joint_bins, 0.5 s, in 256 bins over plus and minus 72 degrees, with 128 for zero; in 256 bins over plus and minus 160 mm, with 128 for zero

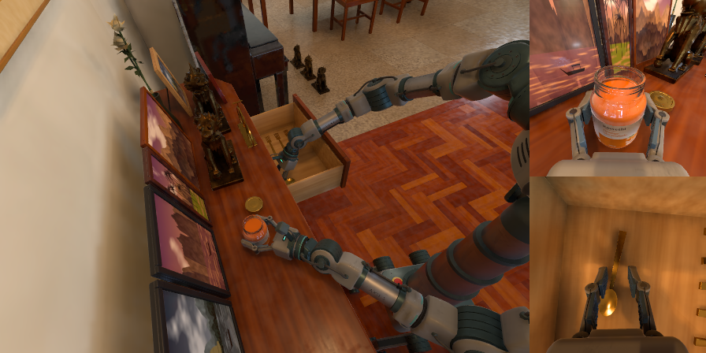R joints 31 52 -50 63 -104 39 157, 546 -464 33, 46 16 -88, 35 -94 1, 33. L joints 34 -3 -45 68 -17 -16 -142, 654 -136 249, 83 -54 -14, -55 -84 1, 69. Torso joints 455. Base. Camera 573 193 897, 2 -62 -78, -98 13 -13

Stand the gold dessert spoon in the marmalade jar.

130 125 127 125 126 129 129 88 128 128 128 128 128 128 128 160 128 128 128 128
